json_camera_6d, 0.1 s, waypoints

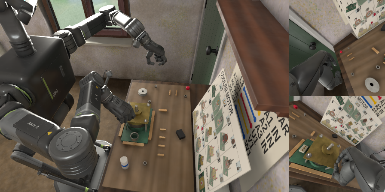R -87 102 812, 3 71 70, 95 20 -25, 2, tips 18 34 106, 18 58 108, 6 44 68, -10 41 60, -22 40 55. L 64 -163 987, 3 71 70, -100 -5 9, 9, tips 17 -30 106, 18 -64 108, 6 -43 74, -10 -40 66, -22 -39 59. Base. Camera 744, -3 -71 -70
{"right": {"position": [-0.087, 0.102, 0.812], "rotation": [0.317, -0.671, 0.670, 0.948, 0.204, -0.245], "gripper": 0.002, "thumb": [0.018, 0.034, 0.106], "index": [0.018, 0.058, 0.108], "middle": [0.006, 0.044, 0.068], "ring": [-0.010, 0.041, 0.060], "little": [-0.022, 0.040, 0.055]}, "left": {"position": [0.064, -0.163, 0.987], "rotation": [-0.094, 0.703, -0.705, -0.995, -0.047, 0.087], "gripper": 0.009, "thumb": [0.017, -0.030, 0.106], "index": [0.018, -0.064, 0.108], "middle": [0.006, -0.043, 0.074], "ring": [-0.010, -0.040, 0.066], "little": [-0.022, -0.039, 0.059]}, "base": [0.000, 0.000, 0.000]}

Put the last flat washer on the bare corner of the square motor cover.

{"right": {"position": [-0.086, 0.102, 0.812], "rotation": [0.309, -0.674, 0.671, 0.951, 0.198, -0.239], "gripper": 0.000, "thumb": [0.018, 0.036, 0.105], "index": [0.018, 0.055, 0.107], "middle": [0.006, 0.044, 0.068], "ring": [-0.010, 0.041, 0.060], "little": [-0.021, 0.040, 0.054]}, "left": {"position": [0.063, -0.163, 0.986], "rotation": [-0.085, 0.700, -0.709, -0.996, -0.038, 0.082], "gripper": 0.008, "thumb": [0.018, -0.030, 0.106], "index": [0.017, -0.064, 0.108], "middle": [0.006, -0.044, 0.074], "ring": [-0.010, -0.041, 0.065], "little": [-0.022, -0.039, 0.059]}, "base": [0.000, 0.000, 0.000]}
